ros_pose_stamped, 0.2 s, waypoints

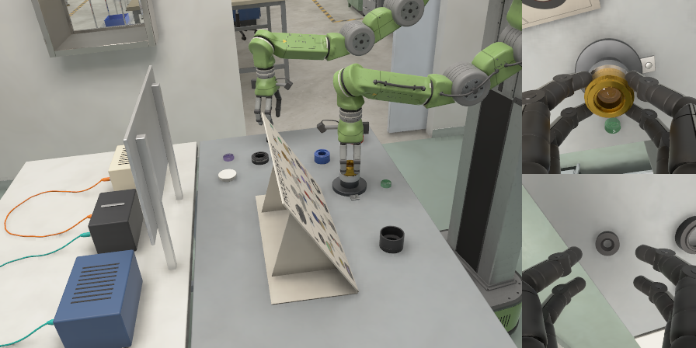R 638 -246 943, 0 0 -100, 59 81 0, 53, tips 18 -34 147, 18 35 147, -18 35 147, -18 -35 146. L 504 124 925, 0 -1 -100, -40 -92 1, 32, tips 20 23 146, 18 -25 146, -18 -23 146, -18 25 147. Base. Camera 983 1182 1625, -17 -83 -53, -96 25 -8
right_pose: {position: {x: 0.6381, y: -0.2463, z: 0.9426}, orientation: {x: -0.310, y: -0.951, z: -0.002, w: 0.001}}
right_gripper: {position: 0.0526}
right_thumb: {thumb_x: 0.0184, thumb_y: -0.0341, thumb_z: 0.1466}
right_index: {index_x: 0.0184, index_y: 0.0345, index_z: 0.1467}
right_middle: {middle_x: -0.0184, middle_y: 0.0349, middle_z: 0.1465}
right_ring: {ring_x: -0.0184, ring_y: -0.0345, ring_z: 0.1465}
left_pose: {position: {x: 0.5038, y: 0.1240, z: 0.9248}, orientation: {x: 0.979, y: -0.203, z: -0.002, w: 0.004}}
left_gripper: {position: 0.0315}
left_thumb: {thumb_x: 0.0200, thumb_y: 0.0229, thumb_z: 0.1463}
left_index: {index_x: 0.0184, index_y: -0.0246, index_z: 0.1464}
left_middle: {middle_x: -0.0184, middle_y: -0.0233, middle_z: 0.1458}
left_ring: {ring_x: -0.0184, ring_y: 0.0249, ring_z: 0.1466}
base: {forward: 0.0000, left: 0.0000, turn_left: 0.000}

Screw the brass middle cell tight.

right_pose: {position: {x: 0.6381, y: -0.2465, z: 0.9426}, orientation: {x: -0.310, y: -0.951, z: -0.001, w: 0.001}}
right_gripper: {position: 0.0522}
right_thumb: {thumb_x: 0.0184, thumb_y: -0.0344, thumb_z: 0.1466}
right_index: {index_x: 0.0184, index_y: 0.0342, index_z: 0.1467}
right_middle: {middle_x: -0.0184, middle_y: 0.0351, middle_z: 0.1465}
right_ring: {ring_x: -0.0184, ring_y: -0.0347, ring_z: 0.1464}
left_pose: {position: {x: 0.5039, y: 0.1237, z: 0.9260}, orientation: {x: 0.970, y: -0.241, z: -0.002, w: 0.004}}
left_gripper: {position: 0.0165}
left_thumb: {thumb_x: 0.0180, thumb_y: 0.0120, thumb_z: 0.1424}
left_index: {index_x: 0.0184, index_y: -0.0067, index_z: 0.1405}
left_middle: {middle_x: -0.0184, middle_y: -0.0097, middle_z: 0.1413}
left_ring: {ring_x: -0.0184, ring_y: 0.0068, ring_z: 0.1415}
base: {forward: -0.0001, left: 0.0001, turn_left: 0.000}
